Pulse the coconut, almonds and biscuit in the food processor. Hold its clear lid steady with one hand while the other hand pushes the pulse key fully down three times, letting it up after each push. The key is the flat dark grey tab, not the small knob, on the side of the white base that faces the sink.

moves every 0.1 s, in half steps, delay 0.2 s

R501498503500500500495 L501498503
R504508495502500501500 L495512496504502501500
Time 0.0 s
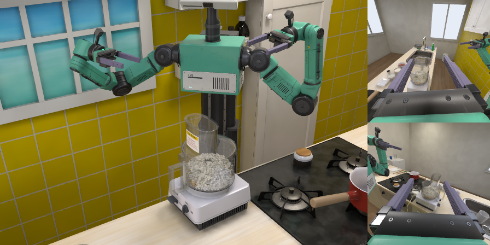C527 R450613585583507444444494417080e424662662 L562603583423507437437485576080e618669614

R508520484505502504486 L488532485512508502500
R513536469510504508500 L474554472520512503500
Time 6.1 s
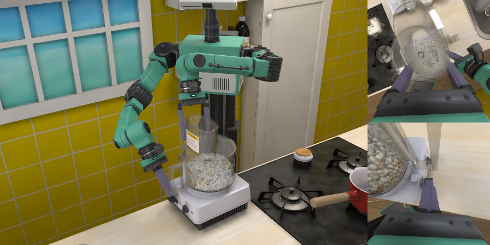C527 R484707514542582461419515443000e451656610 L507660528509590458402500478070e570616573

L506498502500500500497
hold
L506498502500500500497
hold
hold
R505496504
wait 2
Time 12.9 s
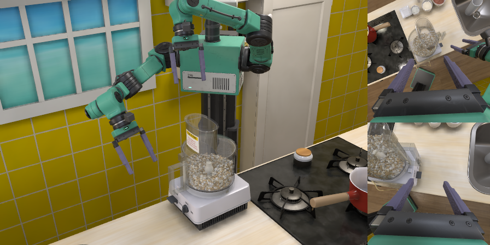C527 R462678516542582461419515443079e442643610 L502618549509591459402500478080e563587589

hold
hold
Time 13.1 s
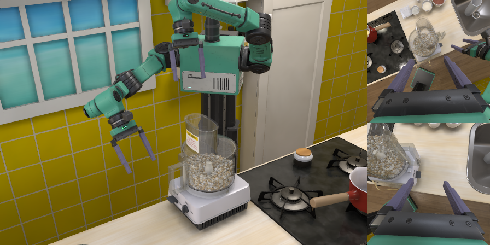C527 R462679516542582461419515444079e442643610 L502617549509591459402500478080e563587589

hold
hold
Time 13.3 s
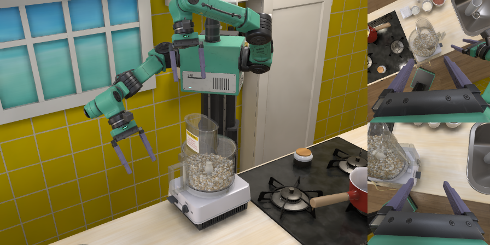C527 R462679516542582461419515444079e442643610 L503618549509591459402500478080e563587589

R501498504 L503498503
hold
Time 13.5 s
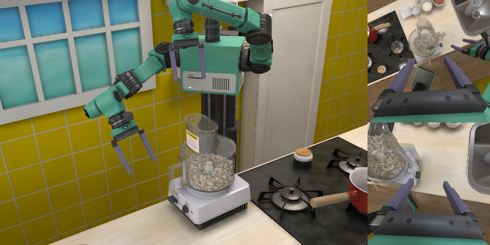C527 R462679516542582461419515444079e442643610 L502617549509591459402500478080e563587589

hold
hold
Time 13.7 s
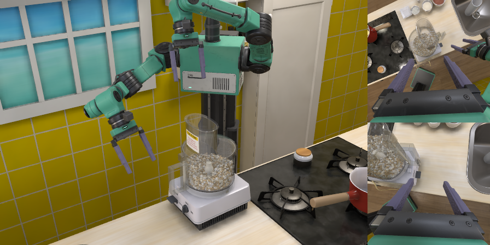C527 R462679516542582461419515444079e442643610 L503617549509591459402500478080e563587589

hold
hold
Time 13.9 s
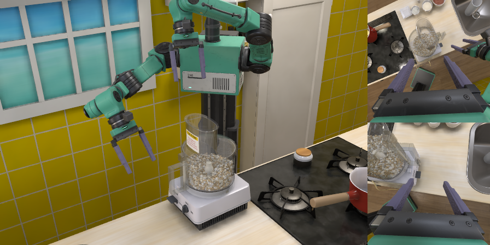C527 R462679516542582461419515444079e442643610 L503617549509591459402500478080e563587589

hold
hold
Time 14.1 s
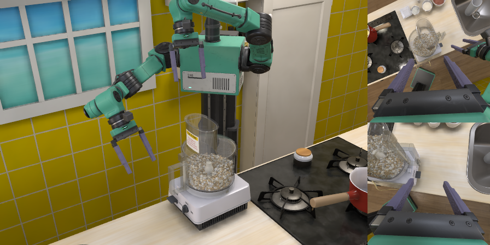C527 R462679516542582461419515444079e442643610 L503617549509591459402500478080e563587589

hold
hold
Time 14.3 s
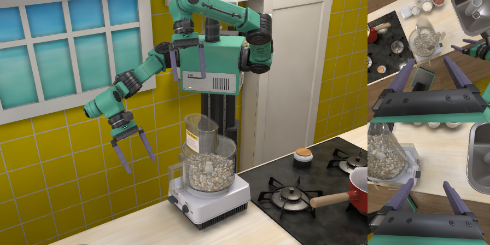C527 R462679516542582461419515444079e442643610 L503617549509591459402500478080e563587589

hold
hold
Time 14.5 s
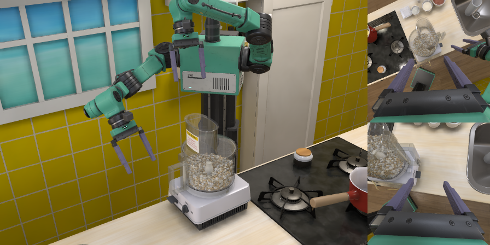C527 R462679516542582461419515444079e442643610 L503617549509591459402500478080e563587589

hold
hold
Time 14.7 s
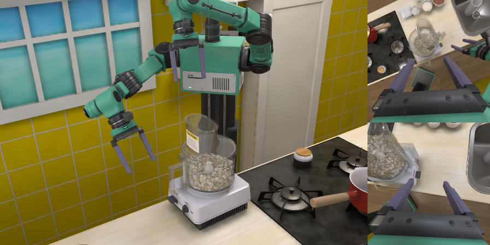C527 R462679516542582461419515444079e442643610 L503617549509591459402500478080e563587589

hold
hold
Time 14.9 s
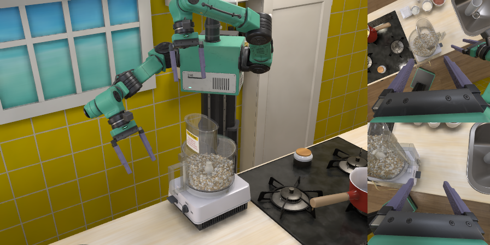C527 R462679516542582461419515444079e442643610 L503617549509591459402500478080e563587589

hold
hold
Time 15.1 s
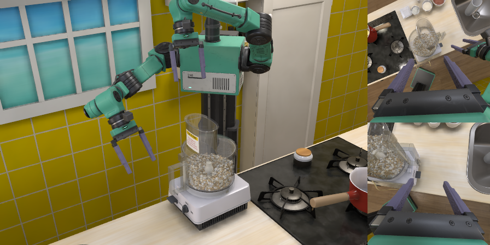C527 R462679516542582461419515444079e442643610 L503617549509591459402500478080e563587589

hold
hold
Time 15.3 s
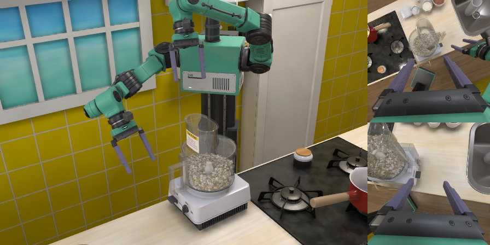C527 R462679516542582461419515444079e442643610 L503617549509591459402500478080e563587589

done
